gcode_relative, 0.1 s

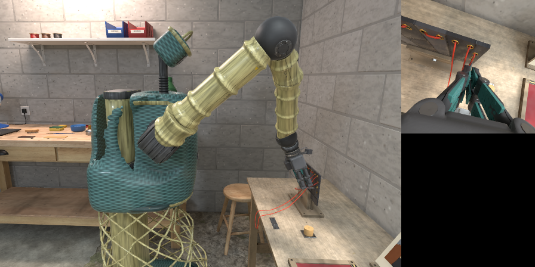R 677 -66 873, 43 1 -90, 0 -100 -1, 3. Base. Camera 260 -1124 1326, -4 98 -22, 100 4 0

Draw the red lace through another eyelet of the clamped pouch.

G91 G1 X2.2 Y0.1 Z0.0 A-0.2 B-0.5 C0.0 S0.3
